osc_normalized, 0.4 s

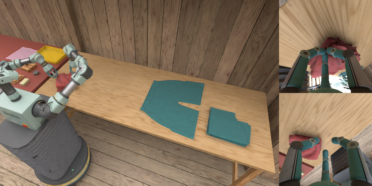R 501 -137 218, -1 0 -100, -99 -15 1, 40, tips 0 -28 147, 24 14 147, -24 14 147. L 529 195 58, 6 -40 -91, 100 6 4, 3, tips 0 12 144, 7 -4 142, -6 -5 143. Base. Camera -407 -1076 1226, 63 25 -74, 34 -94 -3

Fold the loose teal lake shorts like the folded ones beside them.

[0.000, 0.000, 0.000, 0.000, 0.000, 0.000, 0.44, 0.000, 0.000, 0.000, 0.000, 0.000, 0.000, 0.000, 0.000, 0.000, -0.005, 0.011, 0.019, 0.000, 0.000, 0.000, 0.59, 0.000, 0.030, 0.004, 0.025, -0.015, 0.005, -0.029, -0.015, 0.005, 0.000, 0.000, 0.000]
